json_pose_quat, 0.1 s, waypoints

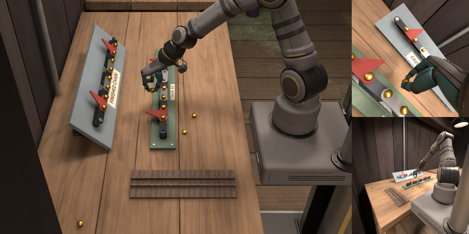R 498 -163 79, 1 0 -100, 100 6 1, 4, tips 13 27 105, 13 49 106, 6 37 55. Base. Camera 416 975 984, 0 -74 -67, -100 0 0
{"arm": {"position": [0.498, -0.163, 0.079], "rotation": [0.003, 0.685, 0.729, 0.002], "gripper": 0.004, "thumb": [0.013, 0.027, 0.105], "index": [0.013, 0.049, 0.106], "middle": [0.006, 0.037, 0.055]}, "base": [0.000, 0.000, 0.000]}

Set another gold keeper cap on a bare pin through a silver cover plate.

{"arm": {"position": [0.466, -0.240, 0.074], "rotation": [0.002, 0.701, 0.713, 0.000], "gripper": 0.000, "thumb": [0.014, 0.035, 0.102], "index": [0.014, 0.043, 0.104]}}
